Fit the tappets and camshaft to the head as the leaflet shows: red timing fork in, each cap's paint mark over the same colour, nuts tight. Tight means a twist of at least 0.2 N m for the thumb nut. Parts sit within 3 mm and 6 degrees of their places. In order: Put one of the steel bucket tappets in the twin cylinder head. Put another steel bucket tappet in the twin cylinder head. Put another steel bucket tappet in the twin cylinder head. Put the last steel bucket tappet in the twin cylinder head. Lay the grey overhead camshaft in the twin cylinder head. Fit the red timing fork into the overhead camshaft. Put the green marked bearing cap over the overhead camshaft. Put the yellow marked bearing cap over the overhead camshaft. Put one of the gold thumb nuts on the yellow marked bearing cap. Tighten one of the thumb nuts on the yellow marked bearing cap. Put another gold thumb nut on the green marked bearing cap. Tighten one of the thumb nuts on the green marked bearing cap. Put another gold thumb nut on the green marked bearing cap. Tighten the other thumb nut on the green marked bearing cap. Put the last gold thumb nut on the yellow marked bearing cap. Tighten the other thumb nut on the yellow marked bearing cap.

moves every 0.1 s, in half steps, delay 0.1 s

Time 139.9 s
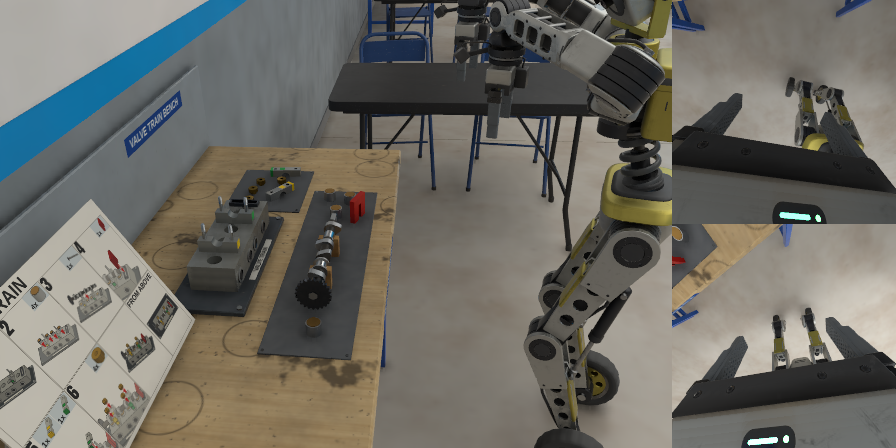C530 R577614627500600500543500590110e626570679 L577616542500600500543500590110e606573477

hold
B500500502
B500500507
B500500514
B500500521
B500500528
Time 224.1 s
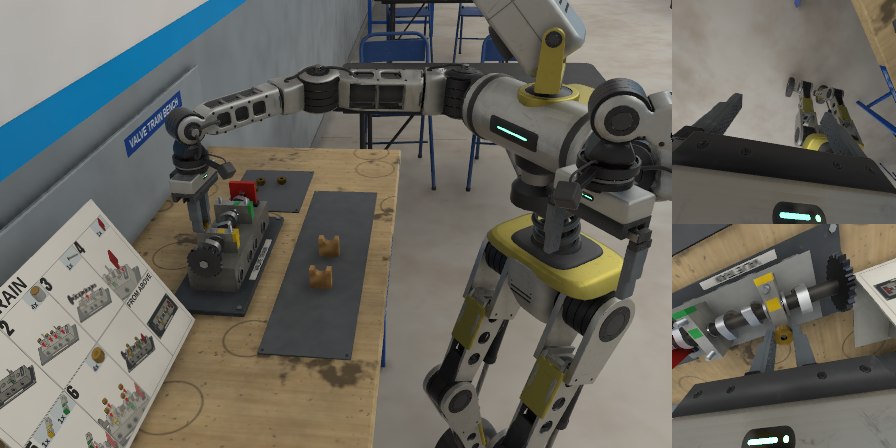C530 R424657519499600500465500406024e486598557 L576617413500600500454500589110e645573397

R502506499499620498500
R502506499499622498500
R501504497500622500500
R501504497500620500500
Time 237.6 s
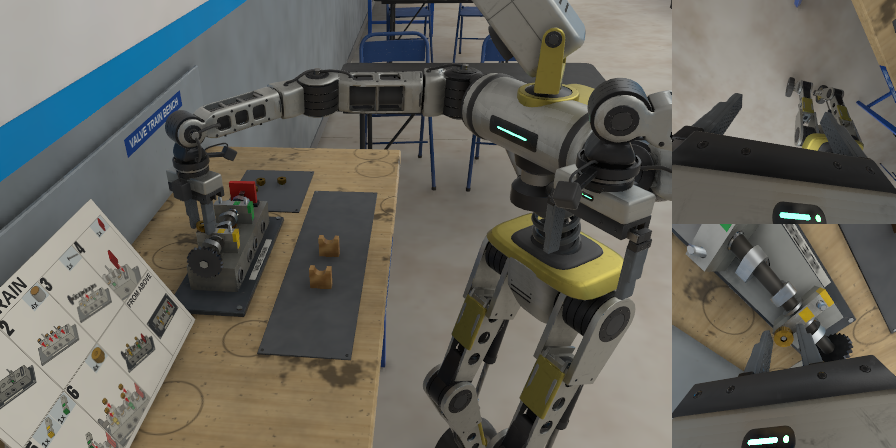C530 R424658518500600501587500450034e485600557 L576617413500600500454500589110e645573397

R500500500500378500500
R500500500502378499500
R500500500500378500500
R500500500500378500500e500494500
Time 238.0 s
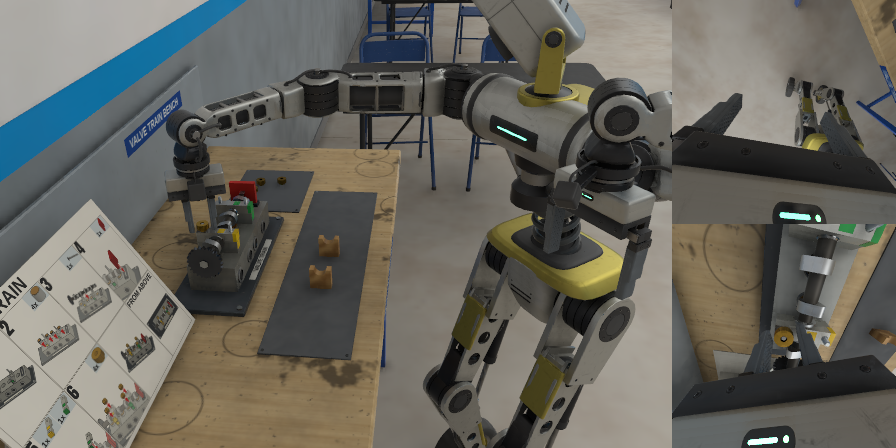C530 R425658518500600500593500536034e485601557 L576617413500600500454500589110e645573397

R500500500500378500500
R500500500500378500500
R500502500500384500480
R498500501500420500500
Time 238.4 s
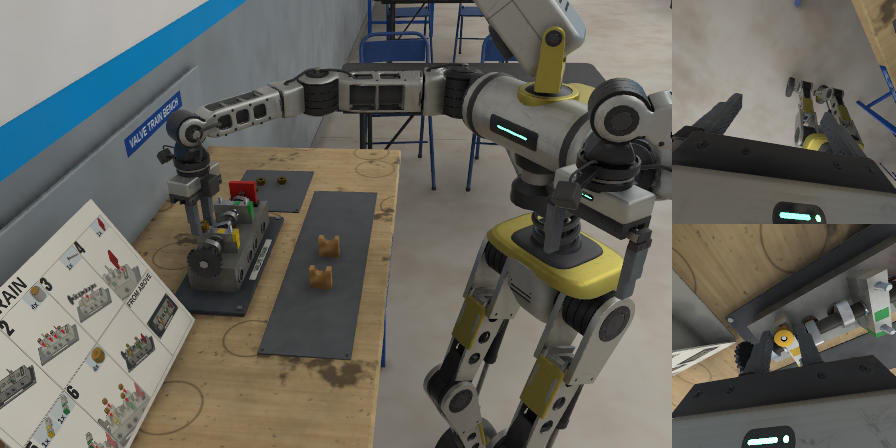C530 R425658518500600500530500595034e485600557 L576617413500600500454500589110e645573397

hold
R500500500500534500500
R500500500500590500500
R500500500500618500500
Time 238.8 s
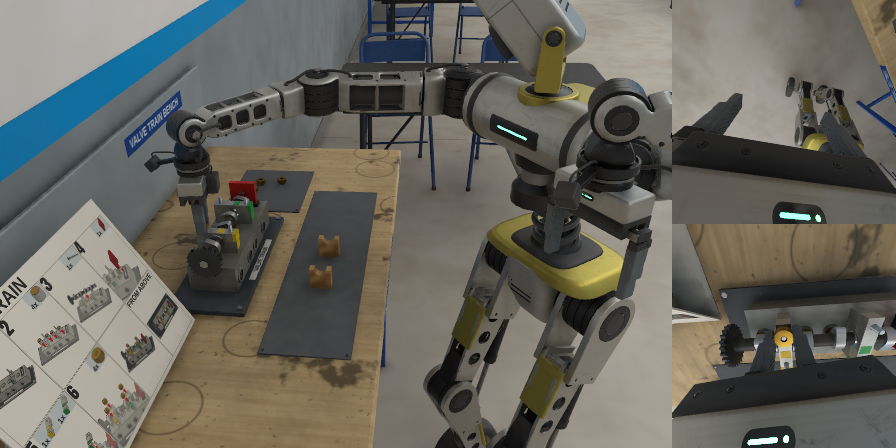C530 R425658518500600500505500600024e485600557 L576617413500600500454500589110e645573397

R500500500500622500500
R500500500500622500500
R500500500500622500500
R500500500500622500500
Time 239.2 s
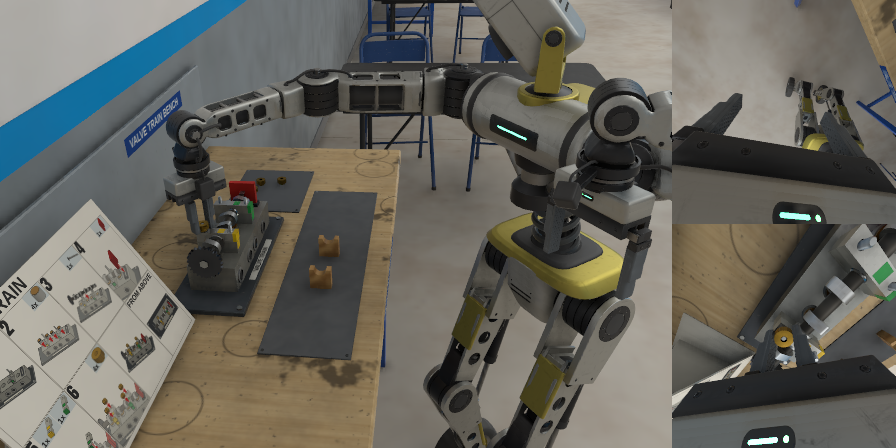C530 R425658518500600500580500560024e485600557 L576617413500600500454500589110e645573397

R500498500500622500500
R500498500500624500500
R500498500500624500500
R500498500500622500500
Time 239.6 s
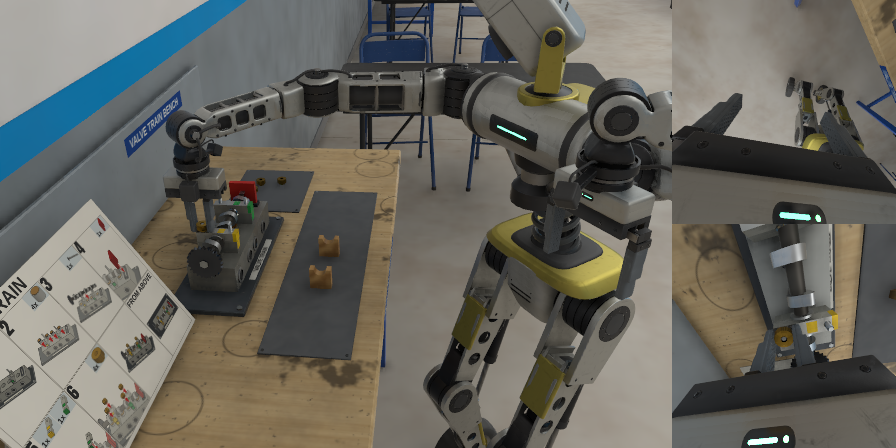C530 R424658518500600500597500475024e485600557 L576617413500600500454500589110e645573397

R500498500500622500500e501490497
R500498500500622500500
R500498500500622500500
R500498500500622500500
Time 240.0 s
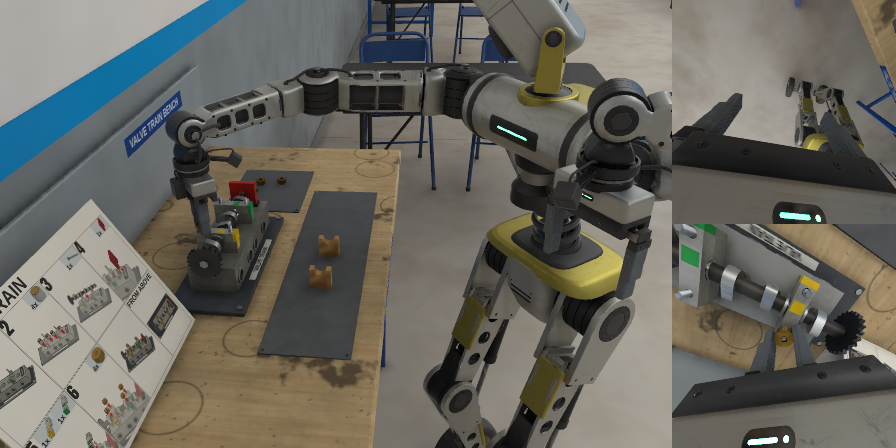C530 R424658518500600500542500409024e485599557 L576617413500600500454500589110e645573397

R500498500500624500500
R500498500500624500500
R500498500500622500500
R500498500500622500500
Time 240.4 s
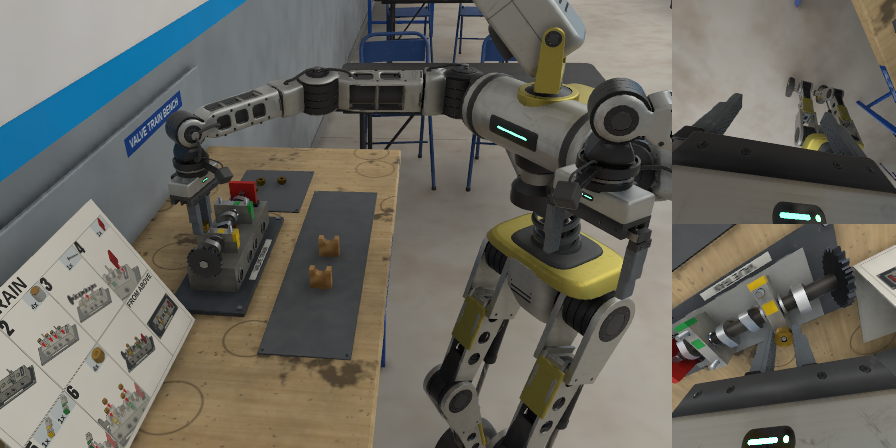C530 R424658518500600500455500411024e485599557 L576616413500600500454500589110e645573397

R500498500500624500500
R500498500500626500500
R500498500500616500500
R500498500500574500500
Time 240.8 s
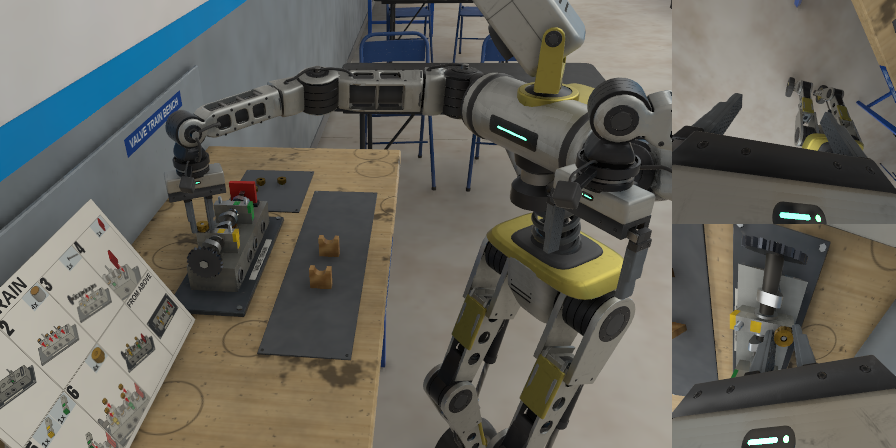C530 R424658519500600500402500479024e486599557 L576616413500600500454500589110e645573397

R500500500500532500500
hold
hold
R500500500500500500512
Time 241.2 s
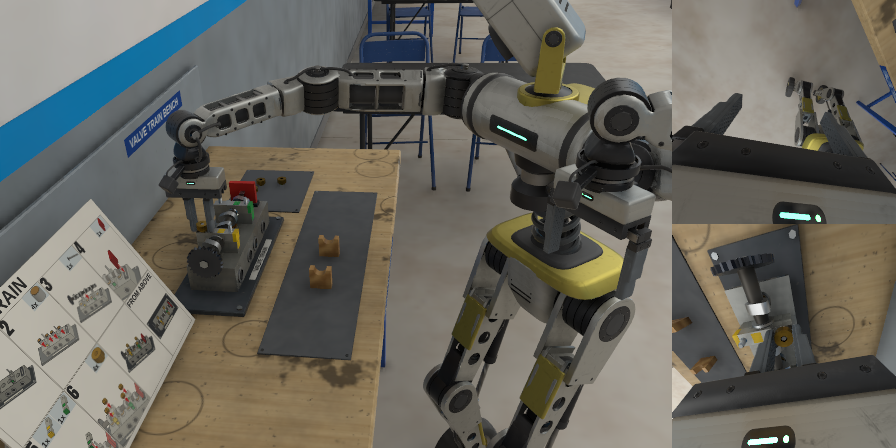C530 R424658519500600500401500512024e485599557 L576616413500600500454500589110e645573397

hold
hold
hold
R500498500
R501482502500498500500
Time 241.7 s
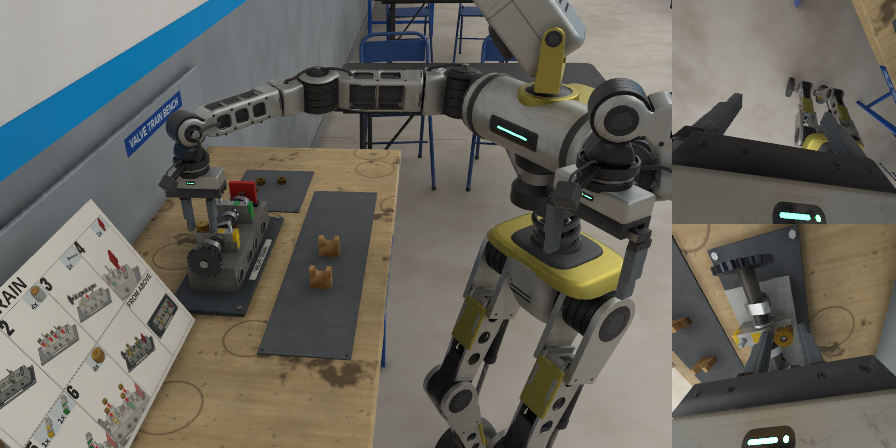C530 R424658519500600500401500512036e485599557 L576617413500600500454500589110e645573397

R502466510500492500500
R504460537500472500500
R508464568500448500500
R511482599500424500500
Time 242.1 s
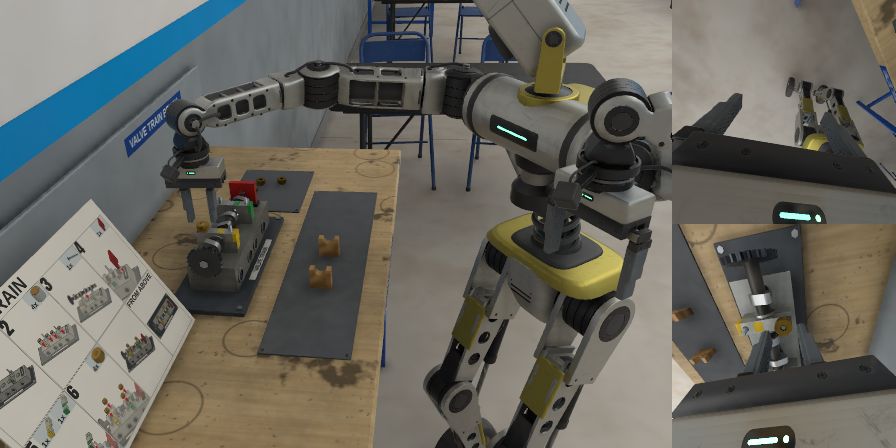C530 R425652522500600500400500503036e486596561 L576617413500600500454500589110e645573397

R514498617500408500500
R516506627500400500500
R516504627500398500504e534500592
R517504629502398499500
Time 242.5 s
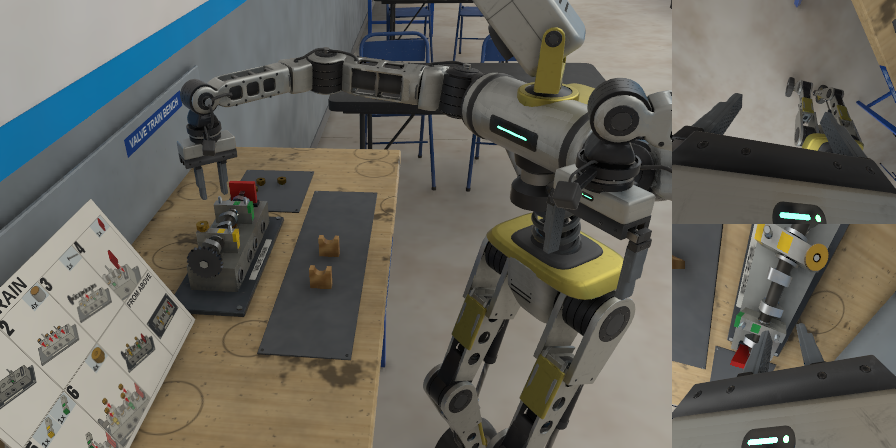C530 R428650545500600500418500443036e490596581 L576617413500600500454500589110e645573397

R516506627502398499500
R516506627500398500500
R516506627499398498500
R517506629502398499500
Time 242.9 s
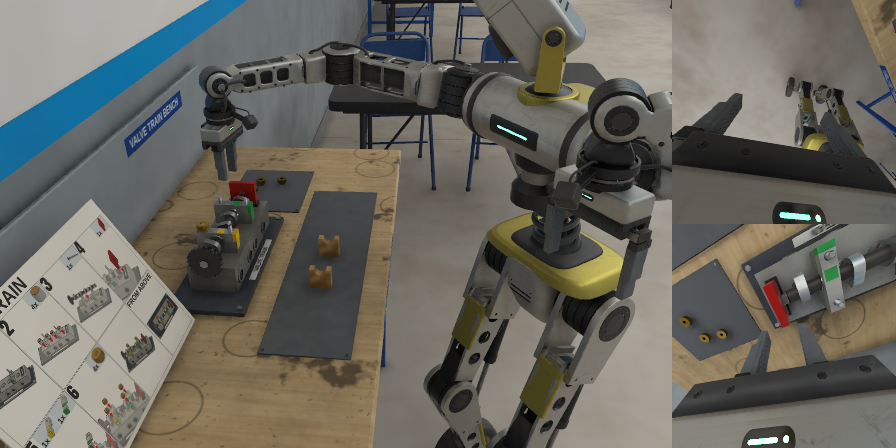C530 R431651572500600500478500402040e499597598 L576617413500600500454500589110e645573397

R516508627500398500500
R515514625500400500500
R514526617500408500500
R510548591502428499500
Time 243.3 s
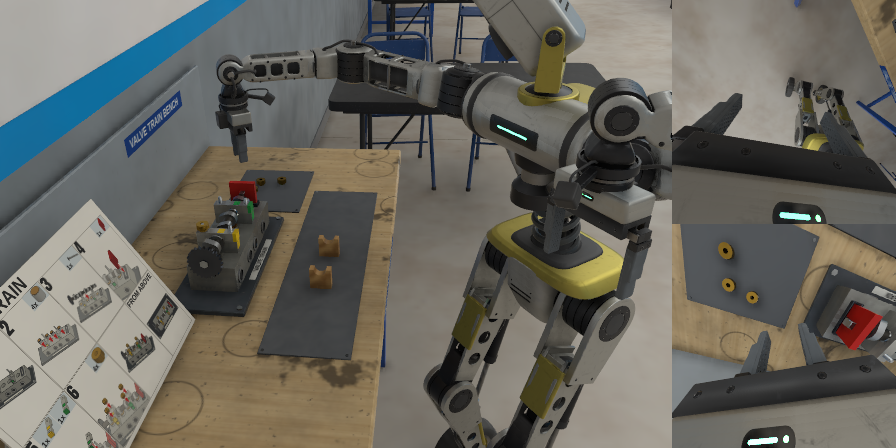C530 R434653599500600500549500413040e506599607 L576617413500600500454500589110e645573397

R507566560502450499500
R504576531501472502500
R501578514501486502500
R500568506
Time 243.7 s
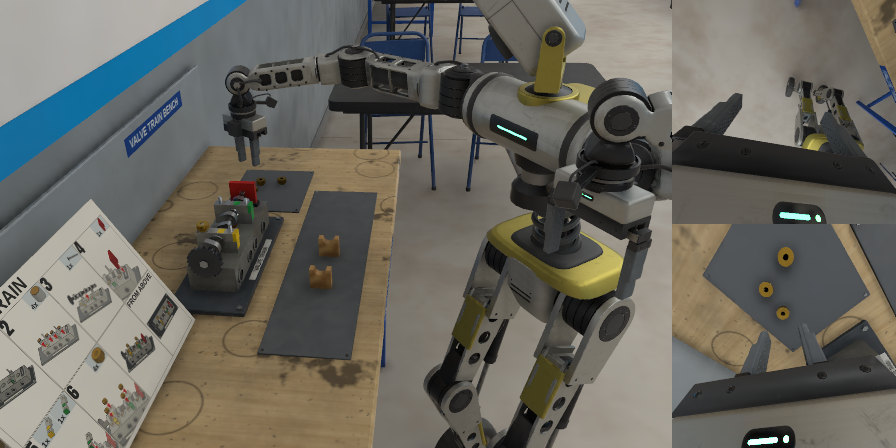C530 R436666613500600500579500438040e508603608 L576617413500600500454500589110e645573397

R500550500
R500530500
R500514500
hold
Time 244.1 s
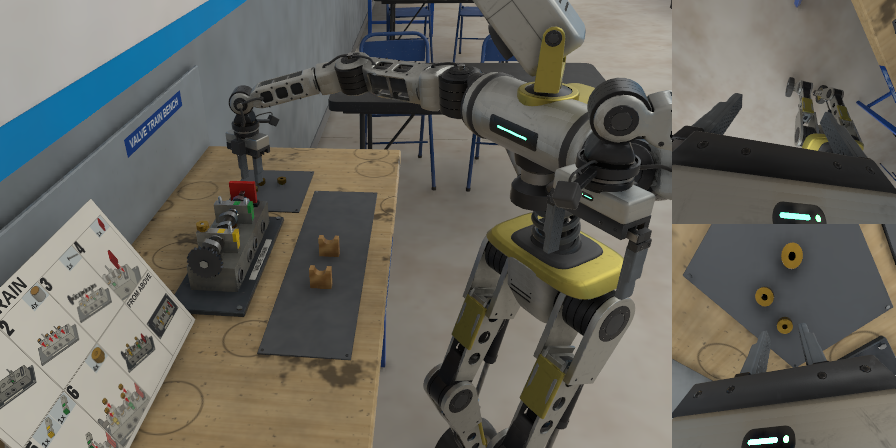C530 R436677614500600500580500440040e506606607 L576616413500600500454500589110e645573397

R500502500
hold
hold
hold
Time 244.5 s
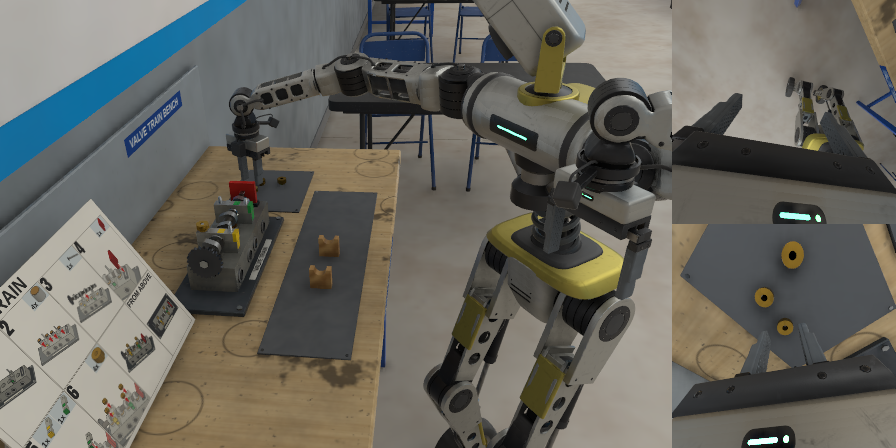C530 R436678614500600500580500440040e506606607 L576617413500600500454500589110e645573397

R501506497
R501514497499500498500
R499526498
R499532498
R499528498
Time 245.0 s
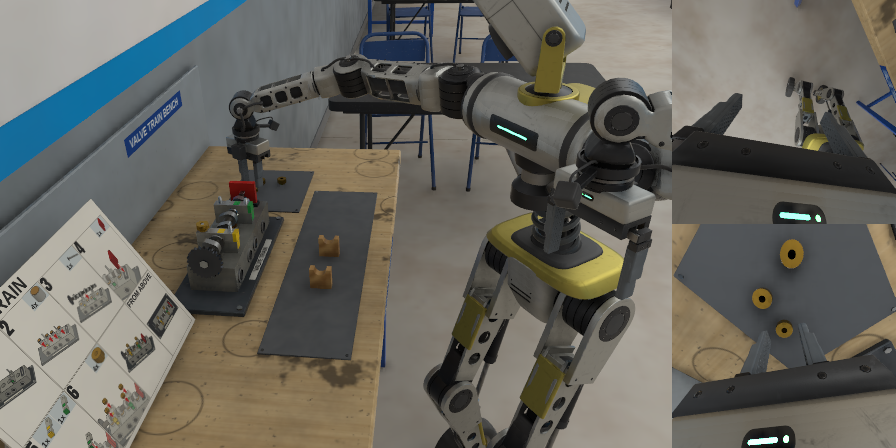C530 R436681614501600500580500440040e505607605 L576617413500600500454500589110e645573397

R500520500
R500510500
hold
R500500500
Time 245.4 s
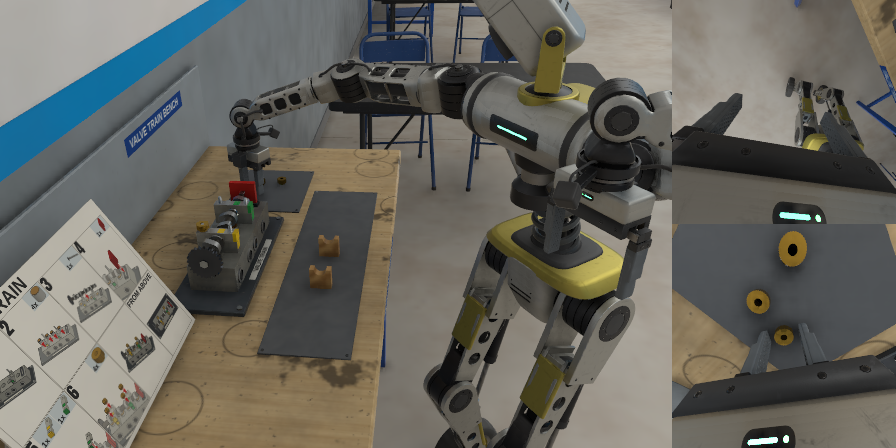C530 R436685614501600500580500440040e504609604 L576617413500600500454500589110e645573397

R500500500498500501474
hold
R500500500500500500500
hold
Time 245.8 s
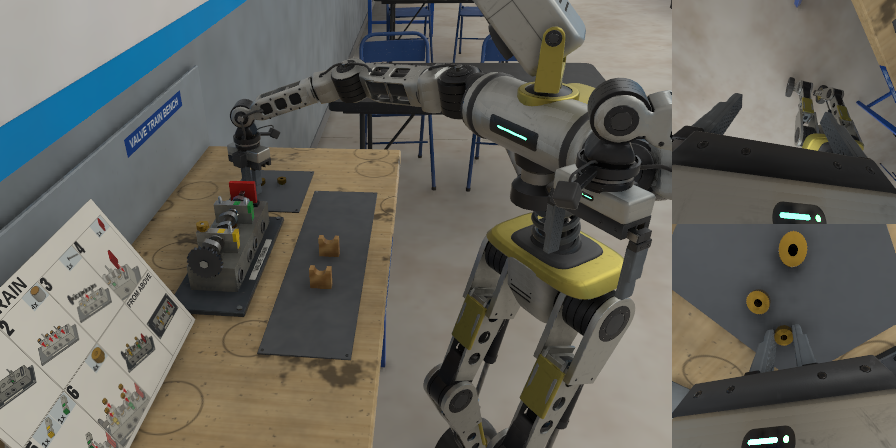C530 R436685614500600499580499440024e504609604 L576617413500600500454500589110e645573397

hold
hold
R500482500
R499458498500498500500e506476510
R499424487500486500500
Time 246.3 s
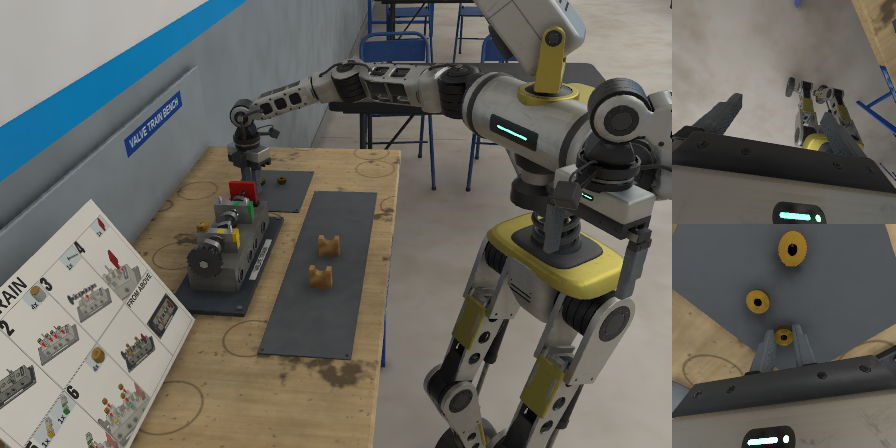C530 R436684614500600500580499440024e504608605 L576617413500600500454500589110e645573397

R496402469500468500500
R493404440500438500500
R490420416500412500500
R488440399499394498500
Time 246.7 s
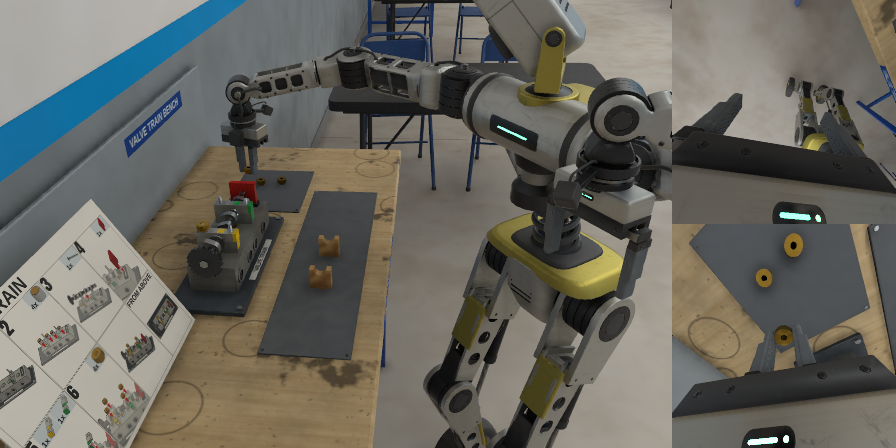C530 R435666607500600500592500462024e507602608 L576616413500600500454500589110e645573397

R485454392499388498500
R487462391500386500500
R487464391500384500500e469482461
R487464391500384500500e464480452
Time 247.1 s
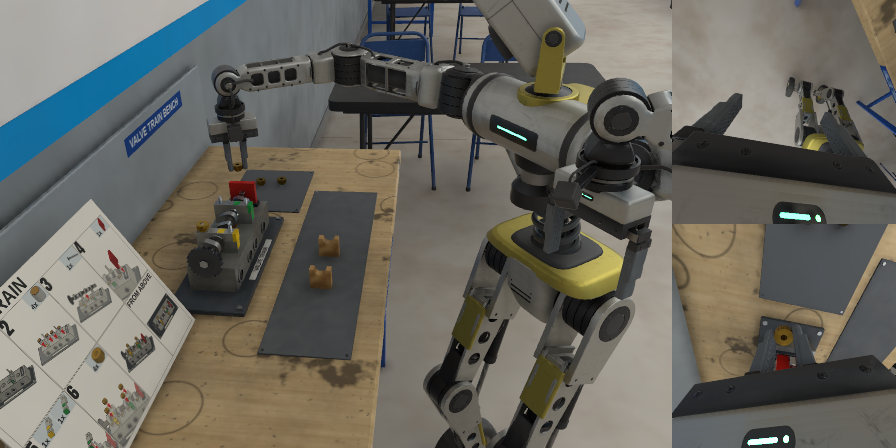C530 R433655585500600500592500540024e503599603 L576617413500600500454500589110e645573397

R487462391500386500500e467478449
R487462393500388500500
R487466397499392498500
R490484416499410498500
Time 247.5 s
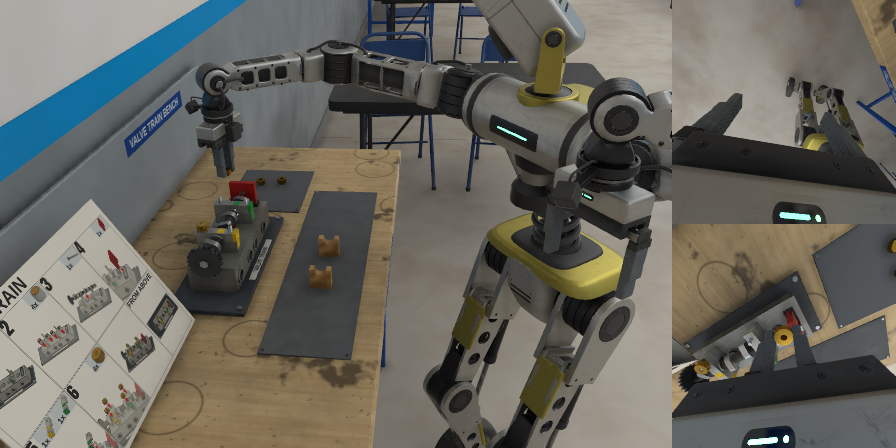C530 R430647562500600501531499595024e496595592 L576616413500600500454500589110e645573397

R493506438500434500500
R496526467498464501500
R497534488498486501500
R499528498
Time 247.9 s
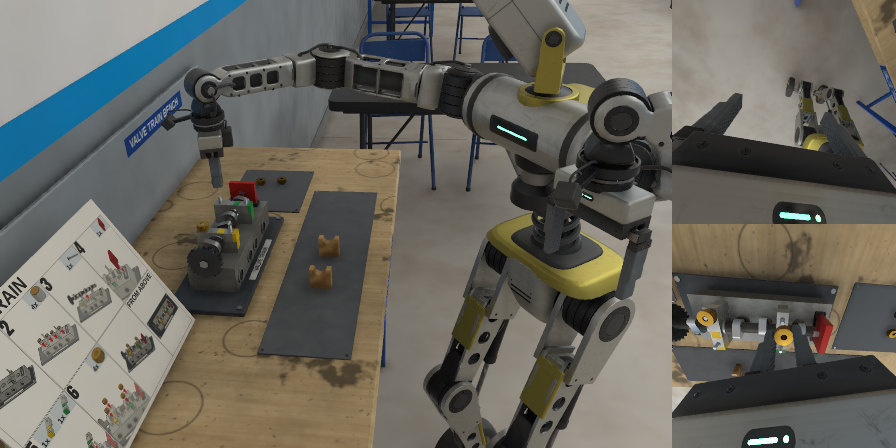C530 R428648548500600501482499598024e491595583 L576617413500600500454500589110e645573397

R500516500
hold
R501502502
hold
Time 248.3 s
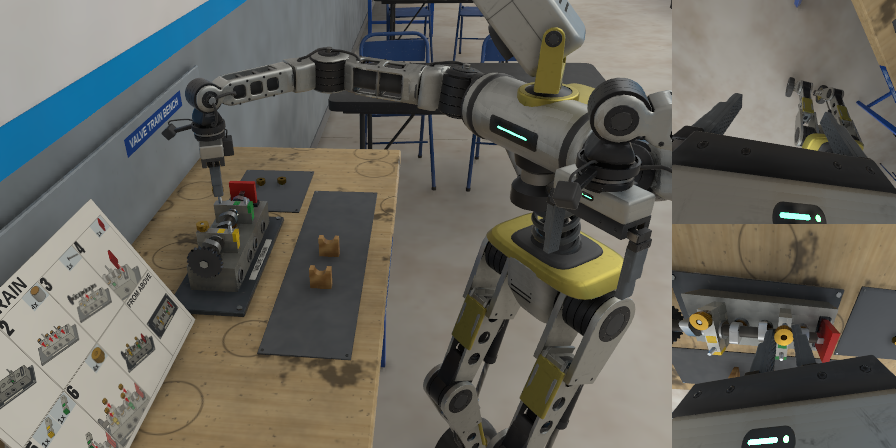C530 R428651548500600500480500598024e491596583 L576617413500600500454500589110e645573397

hold
hold
R501502502500490500500
R503508501500482500500
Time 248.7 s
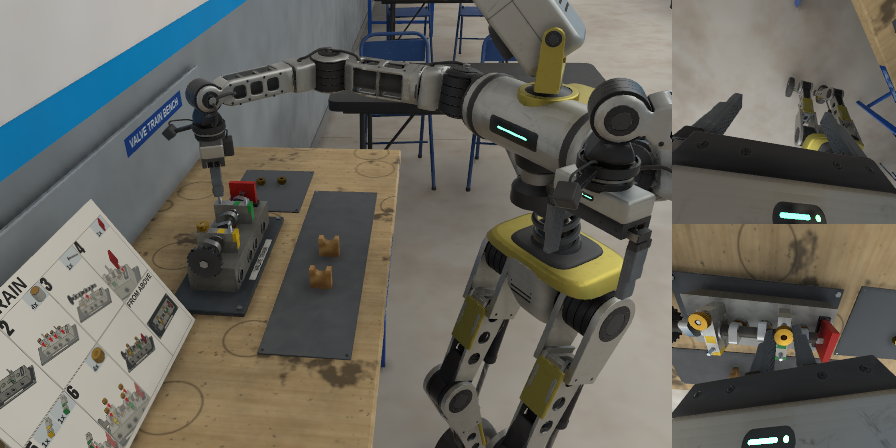C530 R428652548500600500480500598024e491596583 L576617413500600500454500589110e645573397

R503516501500486500500
R501520502500494500500
R500518500500498500500
R500516500
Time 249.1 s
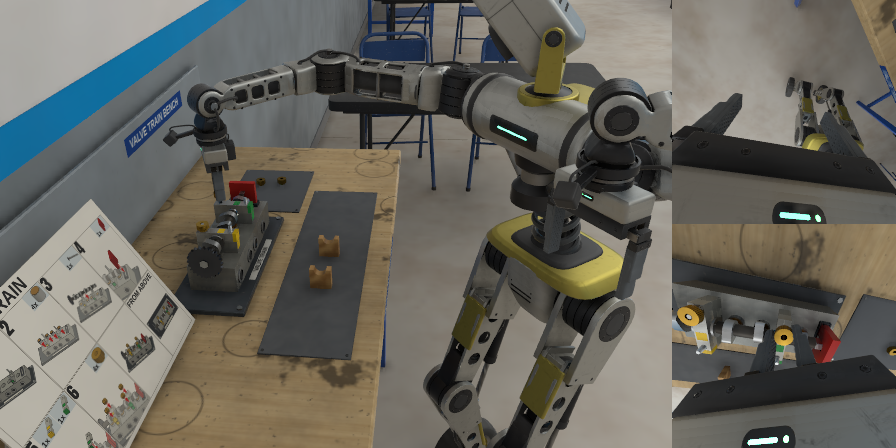C530 R429655548500600500471500596024e491598584 L576617413500600500454500589110e645573397

hold
hold
R501502502500548500500
R501502502500598500500
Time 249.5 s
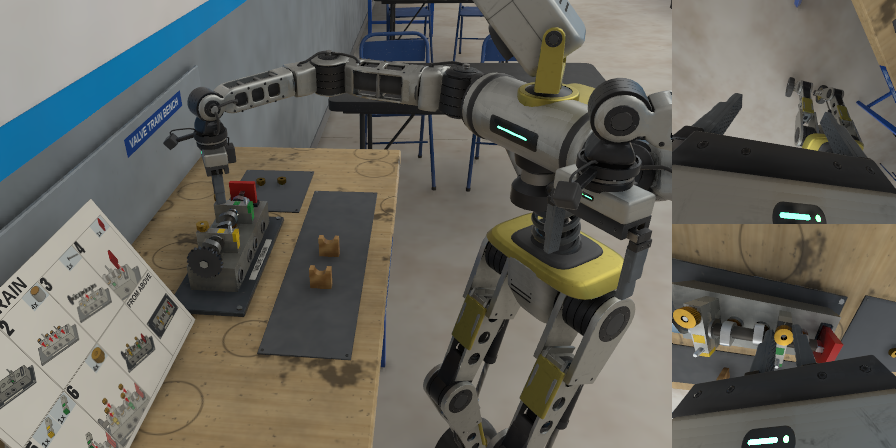C530 R429656548500600500474500597024e491598584 L576617413500600500454500589110e645573397

R501502502500618500500
R501502502500620500500
R501502502500620500500e500494500
R501502502500620500500
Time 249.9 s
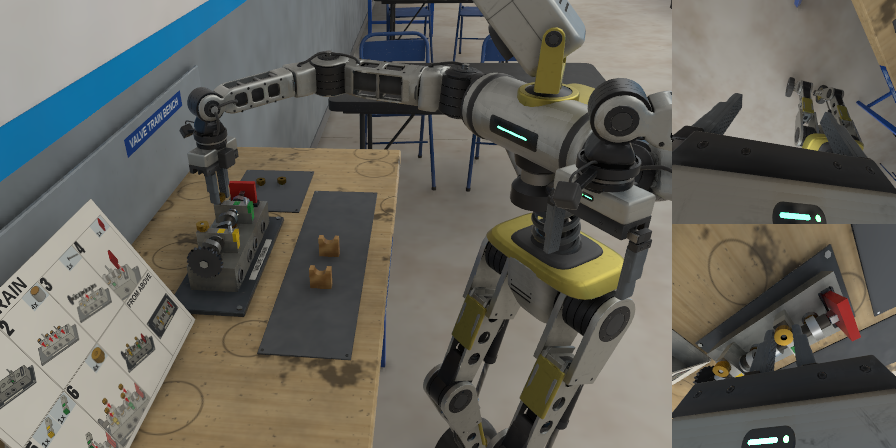C530 R429656548500600500556500583024e491599584 L576617413500600500454500589110e645573397

R501502504500620500500
R501502504500620500500
R501502504500620500500
R501502504500620500500
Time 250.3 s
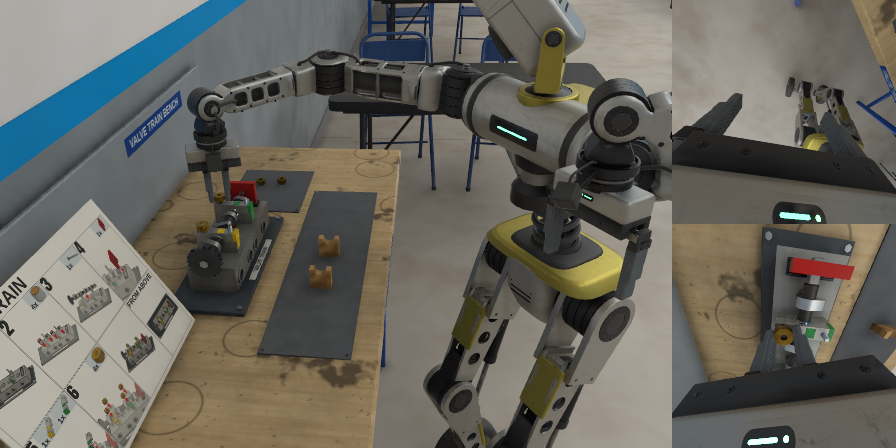C530 R428656548500600500599500511024e491598584 L576617413500600500454500589110e645573397

R501502504500620500500e497494499
R503502503500622500500
R503502503500622500500
R503502503501620497500
